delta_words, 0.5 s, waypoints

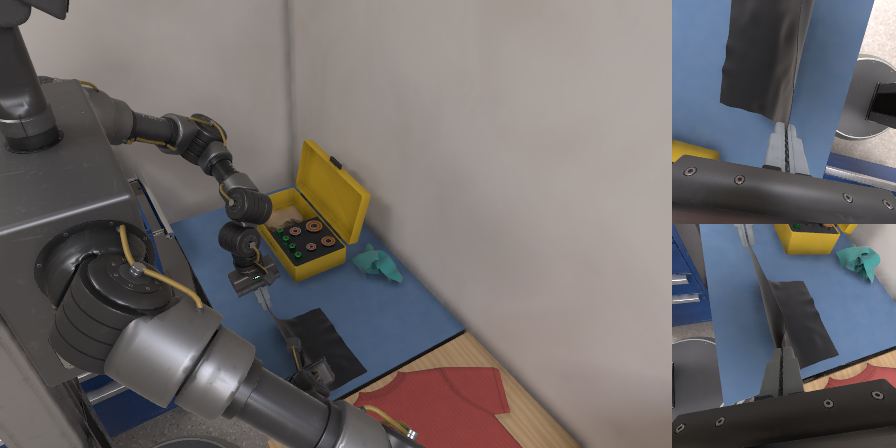R -37 954 612, -1 71 71, 86 -35 37, 2. L -150 955 805, 23 97 -8, -85 16 -49, 2. Base. Camera 1072, 2 65 76, 100 -3 0

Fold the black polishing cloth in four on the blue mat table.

R down 5 tipaway 0 close 2 L down 4 tipaway 0 close 2 B500500500
